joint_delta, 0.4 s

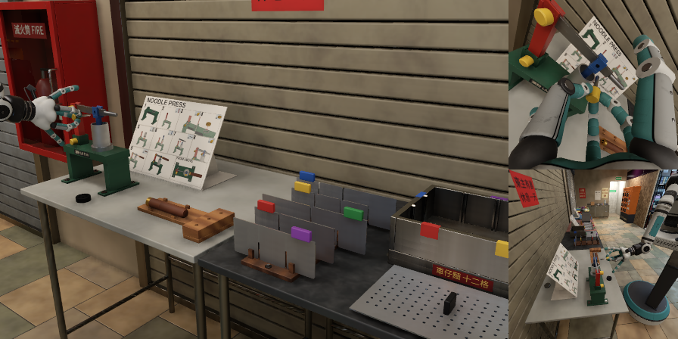R joints -83 42 115 -140 54 -96, 270 641 268, 61 73 -29, 73 -67 -14, 16, tips 0 -15 145, 89 -29 145, 10 13 146, -10 14 146, -100 -33 140. Torso joints 815. Base. Camera 815 -1001 615, 2 95 -31, 100 -3 -2

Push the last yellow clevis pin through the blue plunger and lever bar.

R507509478477485495485t500522484i500500500m488481486r512482487l500500500 B500500500
